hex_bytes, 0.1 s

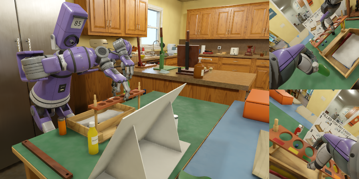R -69 254 825, 3 100 -4, 78 -4 -62, 58, tips 15 11 125, 23 83 125, 6 84 125, -10 42 56. L -48 214 1094, 0 100 1, -60 -1 80, 12, tips 15 -33 125, 24 -61 126, 7 -60 125, -10 -43 56. Base. Camera 424, 0 26 97, 100 -1 0

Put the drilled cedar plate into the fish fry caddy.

8017F981E8008008008CF800800800800800800800800800800800800800800800800800800FF5800800800800800800800800800800800800800800800
